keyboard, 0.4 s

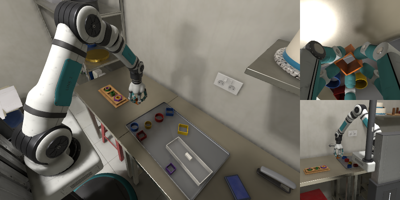R -64 671 704, 0 100 0, 79 0 -61, 33, tips 0 -25 147, 22 -7 146, 14 20 146, -14 20 146, -23 -7 146. Base. Camera 1595, 2 69 72, 100 -3 0

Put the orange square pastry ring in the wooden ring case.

> a72 w57 e3 x15
